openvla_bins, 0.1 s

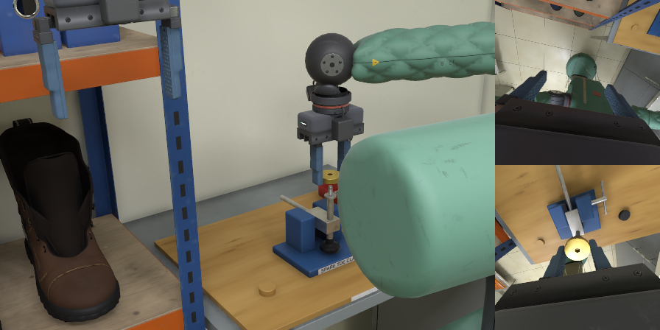R 149 17 1090, 4 93 36, 88 -20 43, 44. L -132 -71 617, 4 93 36, 86 -22 47, 110. Base. Camera 1515, -4 -93 -36

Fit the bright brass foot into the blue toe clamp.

128 128 128 128 128 128 79 128 128 128 128 128 128 255 128 128 128
